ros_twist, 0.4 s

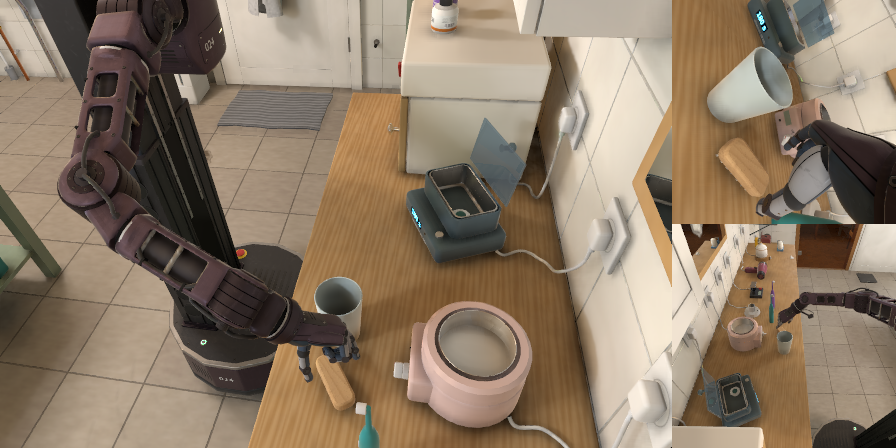R 447 -540 85, 21 -29 -93, 82 58 0, 45, tips 13 0 105, 12 79 106, 5 37 63, -9 34 56, -18 33 50. Camera 560 -892 753, -17 69 -71, 98 18 -6

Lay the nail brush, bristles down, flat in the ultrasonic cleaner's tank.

twist: {linear: {x: 0.003, y: 0.002, z: -0.065}, angular: {x: 0.00, y: 0.00, z: -0.01}}
gripper: {position: 0.039}
thumb: {thumb_x: 0.000, thumb_y: 0.010, thumb_z: 0.000}
index: {index_x: 0.000, index_y: -0.009, index_z: 0.000}
middle: {middle_x: 0.000, middle_y: 0.000, middle_z: 0.000}
ring: {ring_x: 0.000, ring_y: 0.000, ring_z: 0.000}
little: {little_x: 0.000, little_y: 0.000, little_z: 0.000}
